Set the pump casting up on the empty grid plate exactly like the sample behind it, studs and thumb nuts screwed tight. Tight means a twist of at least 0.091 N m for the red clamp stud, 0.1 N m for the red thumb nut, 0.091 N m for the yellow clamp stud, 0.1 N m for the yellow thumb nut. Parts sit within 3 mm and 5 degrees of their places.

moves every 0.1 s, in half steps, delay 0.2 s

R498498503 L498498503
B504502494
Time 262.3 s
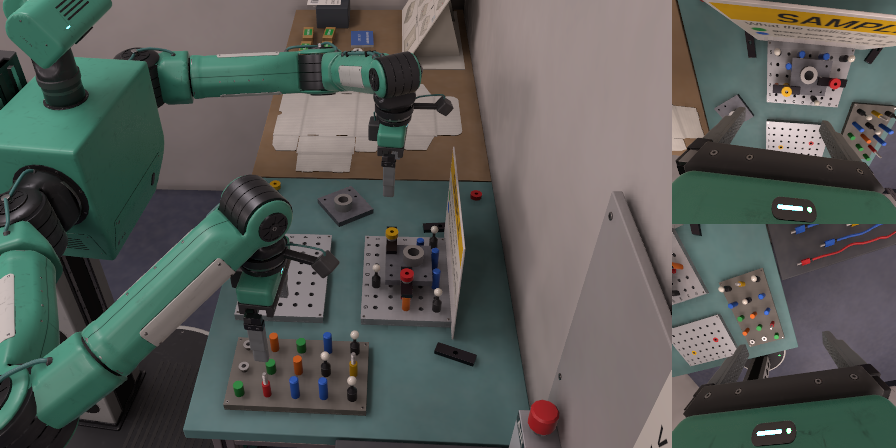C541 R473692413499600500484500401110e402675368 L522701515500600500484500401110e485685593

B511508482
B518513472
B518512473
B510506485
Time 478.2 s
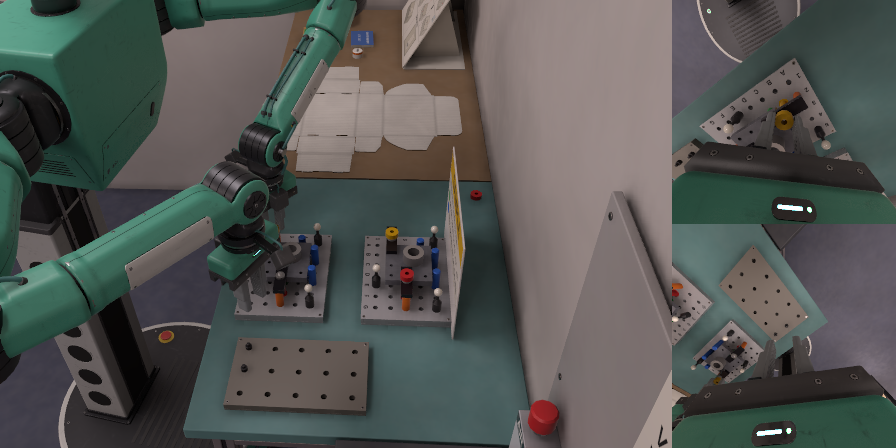C541 R462701433500600500445500417026e397639368 L461738517501600501587498550025e497634587

L493500503499604502500
L493500503499564502500
L493500503501522503500
hold
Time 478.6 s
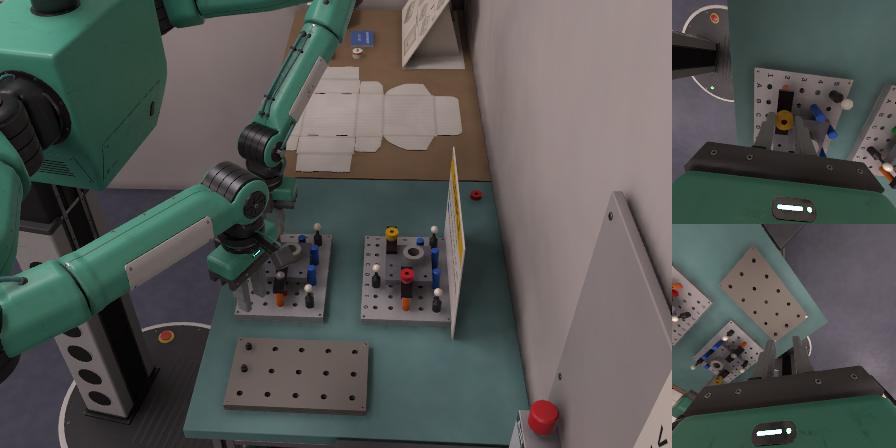C541 R462701433500600500445500417026e397639368 L461738517502600500596499473025e497629583

hold
L493500503501452503510e502510508
L493500503501402503509
L496498502500388500500
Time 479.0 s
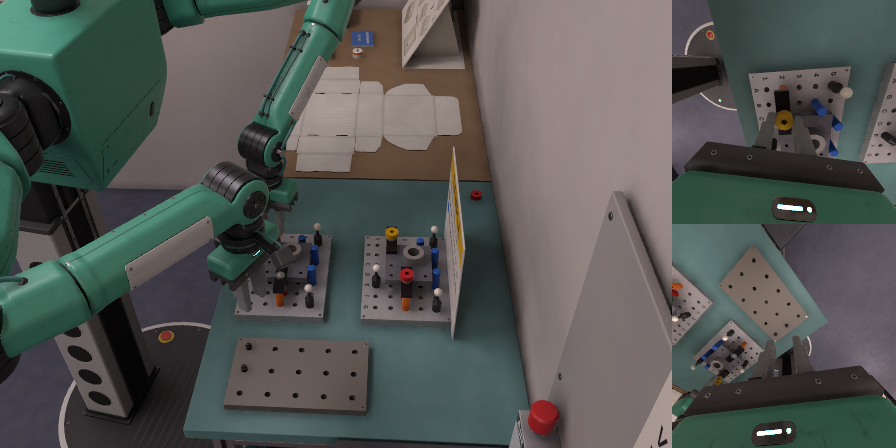C541 R462701433500600500445500417026e397639368 L461738517501600500597499474027e497629583

L498498503500388500500
L499500502500388500500
L499500502500388500500e501534522
L499498502500388500500
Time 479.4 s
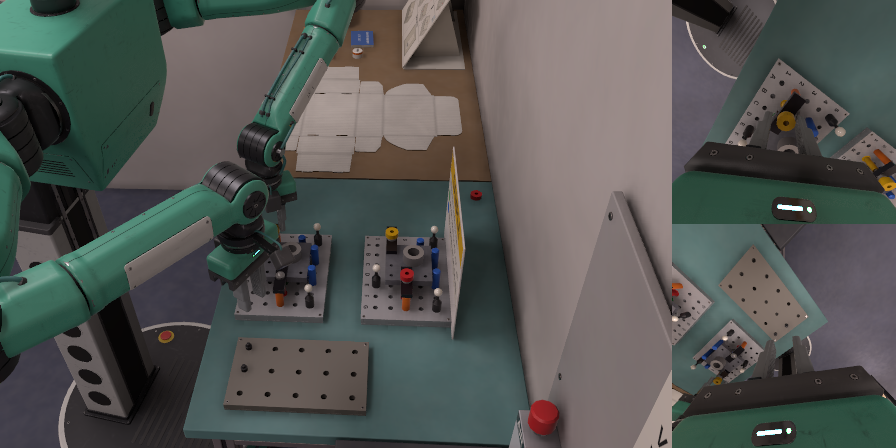C541 R462701434500600500445500417026e397639368 L460738517500600500583500556034e497637589

L499498502500388500500
L498500503500388500500e497534517
L498500503500388500500
L499500502500388500500
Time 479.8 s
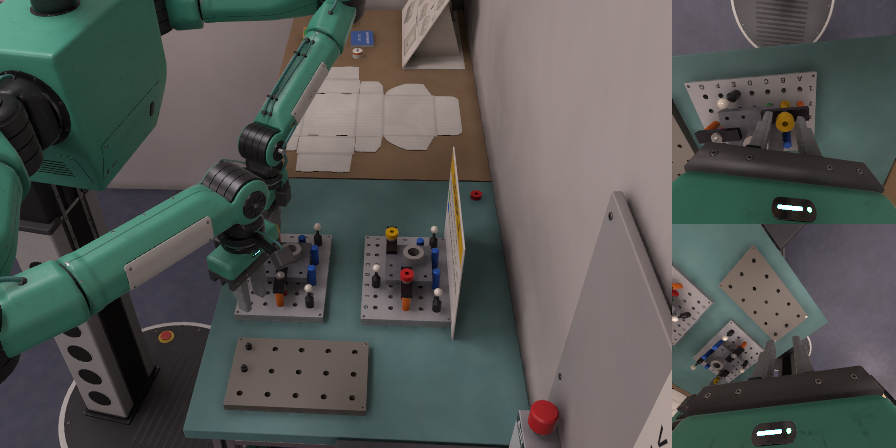C541 R462701433500600500445500417026e397639368 L461738517500600500511500599034e497644593

L499500502502388501500e497534517
L499498502502388501500
L499498502500388500500
L498500503500388500500e492534516
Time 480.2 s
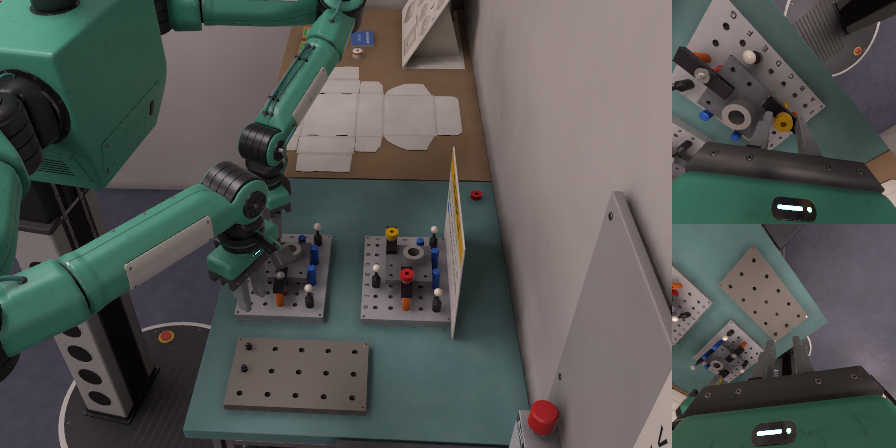C541 R462701434500600500445500417026e397640368 L461738517500600500431500573034e496652597

L498500503500388500500
L499498502501388498500
L499500502500388500500
L499500502500388500500e490536513
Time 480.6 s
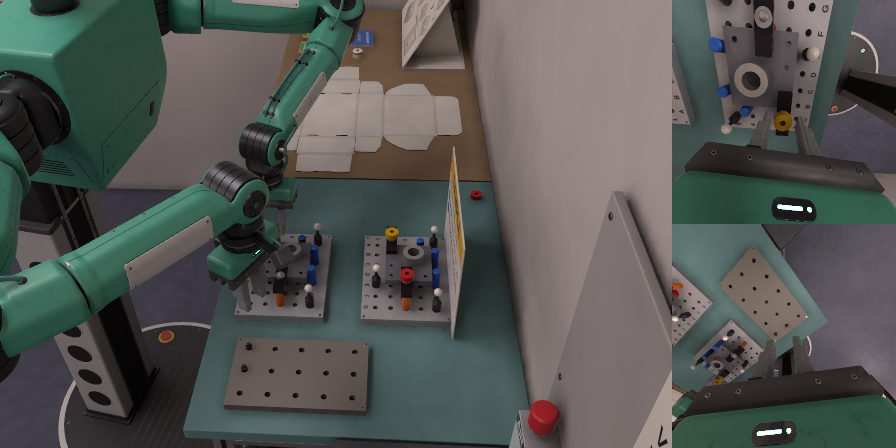C541 R462701434500600500445500417026e397639368 L461738517500600500400500495034e494660601

L499498502500388500500
L499498502500388500500
L498500503500388500500e487536511
L498500503500388500500
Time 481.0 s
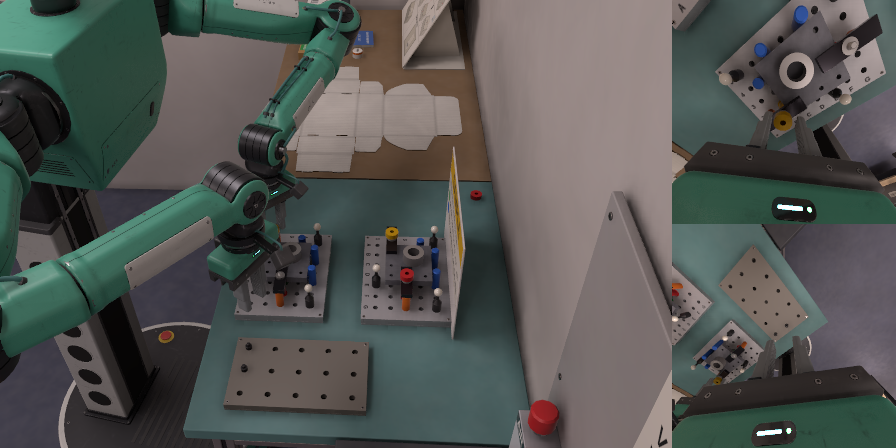C541 R462701433500600500445500417026e397640368 L461738517501600500439500420034e492669604

L499500502500388500500
L499500502500388500500e484538507
L499498502500396500500
L499498502500434500500
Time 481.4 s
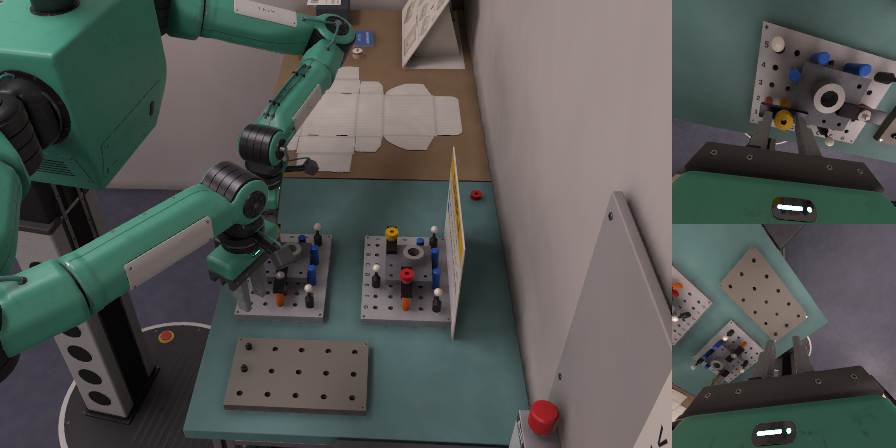C541 R462701434500600500445500417026e397639368 L461739517500600500522500402034e488677606

L498498503500484500466
L499500502498544499500
L497500501498590499500e517464492
L497500501500610500500
